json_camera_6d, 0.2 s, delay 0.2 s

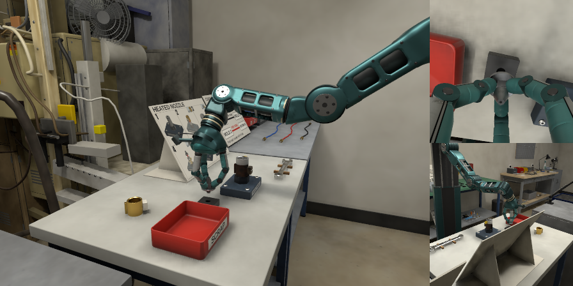R -18 111 780, 0 97 23, 65 -18 74, 14, tips 0 -16 152, 13 8 151, -13 7 151. Base. Camera 369, 0 -97 -24
{"arm": {"position": [-0.018, 0.111, 0.780], "rotation": [-0.758, -0.153, 0.634, 0.652, -0.176, 0.738], "gripper": 0.014, "thumb": [0.000, -0.016, 0.152], "index": [0.013, 0.008, 0.151], "middle": [-0.013, 0.007, 0.151]}, "base": [0.000, 0.000, 0.000]}

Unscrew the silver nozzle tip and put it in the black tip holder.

{"arm": {"position": [-0.018, 0.118, 0.781], "rotation": [-0.758, -0.145, 0.636, 0.652, -0.174, 0.738], "gripper": 0.000, "thumb": [0.000, -0.006, 0.147], "index": [0.001, -0.003, 0.142], "middle": [-0.002, -0.003, 0.143]}, "base": [0.000, 0.000, 0.000]}
